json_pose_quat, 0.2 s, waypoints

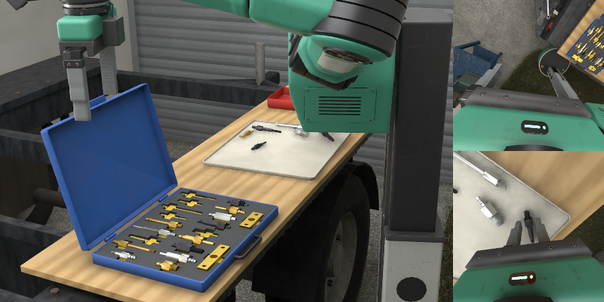R 81 -778 32, 2 -5 -100, -90 -44 0, 30. L 389 558 551, 0 0 -100, 0 -100 0, 110. Base. Camera 64 1437 827, 15 -92 -37, -99 -15 -4
{"right": {"position": [0.081, -0.778, 0.032], "rotation": [0.015, 0.848, -0.530, 0.021], "gripper": 0.030}, "left": {"position": [0.389, 0.558, 0.551], "rotation": [0.000, 1.000, 0.000, -0.001], "gripper": 0.110}, "base": [0.000, 0.000, 0.000]}

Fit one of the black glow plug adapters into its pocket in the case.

{"right": {"position": [0.081, -0.778, 0.022], "rotation": [0.014, 0.849, -0.528, 0.021], "gripper": 0.000}, "left": {"position": [0.389, 0.559, 0.550], "rotation": [0.000, 1.000, 0.000, 0.000]}, "base": [0.000, 0.000, 0.001]}
